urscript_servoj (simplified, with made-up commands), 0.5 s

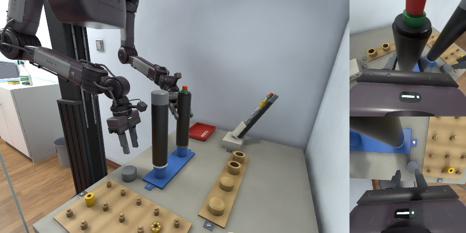R joints -29 6 -2 104 -4 -63 15, 323 -233 110, 19 -2 -98, -11 -99 0, 39. L joints -8 4 -23 84 -23 -15 -7, 465 -59 189, 57 -66 -49, -76 -65 -1, 53. Torso joints 929. Base. Camera 617 -699 420, -27 90 -34, 96 29 3
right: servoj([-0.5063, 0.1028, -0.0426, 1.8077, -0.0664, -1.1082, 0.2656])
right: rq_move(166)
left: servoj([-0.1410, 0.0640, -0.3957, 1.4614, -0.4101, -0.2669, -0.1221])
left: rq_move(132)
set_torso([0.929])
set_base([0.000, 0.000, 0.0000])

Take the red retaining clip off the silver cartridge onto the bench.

right: servoj([-0.4843, 0.2450, -0.2864, 2.1212, 0.1314, -1.3943, 0.3627])
right: rq_move(181)
left: servoj([-0.1397, 0.0640, -0.3961, 1.4649, -0.4125, -0.2886, -0.1156])
left: rq_move(155)
